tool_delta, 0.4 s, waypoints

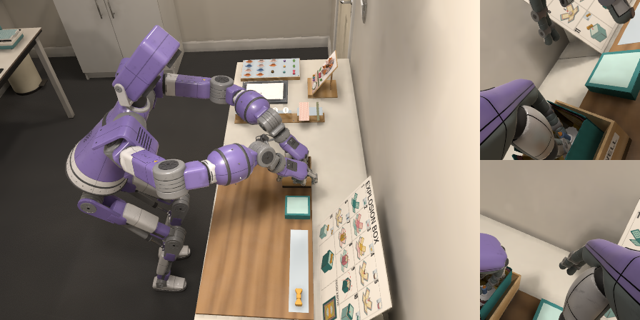R 86 1123 1005, 3 97 25, 99 0 -11, 96, tips 15 -12 123, 24 106 124, 6 106 126, -10 40 66. L 103 1201 1128, 11 99 5, -79 6 61, 0, tips 16 -38 124, 16 -55 125, 7 -44 67, -10 -42 59. Base. Camera 1269, -7 71 70, 100 10 0

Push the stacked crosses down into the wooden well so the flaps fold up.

R500500500500501501500t500500501i500500500m500500500r500500500 L497503501499500500500t500496499i500504499m500499497r500499498 B500500500
